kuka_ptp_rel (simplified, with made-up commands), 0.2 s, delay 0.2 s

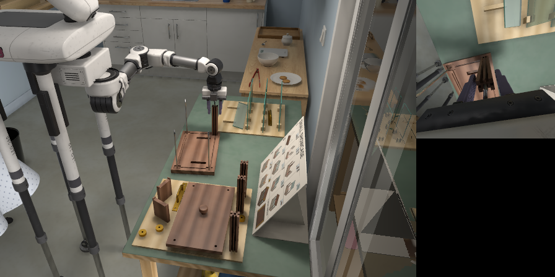R joints -93 97 90 106 84 87 73, 618 315 156, 1 0 -100, 100 7 1, 42. Torso joints 647. Base. Camera 863 -1142 965, -16 82 -55, 98 18 -1

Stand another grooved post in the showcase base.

PTP_REL {A1 -0.09, A2 1.37, A3 -1.73, A4 -0.28, A5 -1.78, A6 1.31, A7 0.21}
